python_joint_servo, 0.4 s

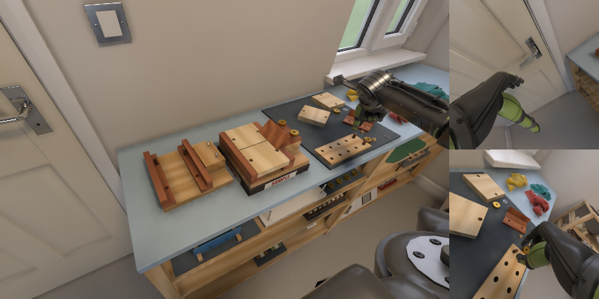R joints 63 85 -66 73 50 -73 73, 406 -727 81, 0 -6 -100, 21 -98 6, 9, tips 15 30 125, 15 64 125, 7 44 74, -9 40 66, -21 39 60. L joints 109 65 -73 102 83 -93 35, 479 328 318, 0 0 -100, -100 0 0, 96, tips 15 12 123, 21 -106 124, 4 -106 125, -13 -107 122, -28 -104 102. Torso joints 341. Base. Camera 95 -39 515, 65 -33 -69, -45 -89 0
right.servo_j([1.107, 1.479, -1.147, 1.274, 0.869, -1.268, 1.269])
right.gripper.move(0.009)
right.move_thumb(0.015, 0.030, 0.125)
right.move_index(0.015, 0.064, 0.125)
right.move_middle(0.007, 0.044, 0.074)
right.move_ring(-0.009, 0.040, 0.066)
right.move_little(-0.021, 0.039, 0.060)
left.servo_j([1.904, 1.136, -1.266, 1.775, 1.453, -1.615, 0.617])
left.gripper.move(0.096)
left.move_thumb(0.015, 0.012, 0.123)
left.move_index(0.021, -0.106, 0.124)
left.move_middle(0.004, -0.106, 0.125)
left.move_ring(-0.013, -0.107, 0.122)
left.move_little(-0.028, -0.104, 0.102)
torso.move(0.341)
base.move(0.000, 0.000, 0.000)

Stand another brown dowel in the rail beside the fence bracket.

right.servo_j([1.074, 1.459, -1.162, 1.210, 0.868, -1.215, 1.287])
left.move_thumb(0.015, 0.011, 0.123)
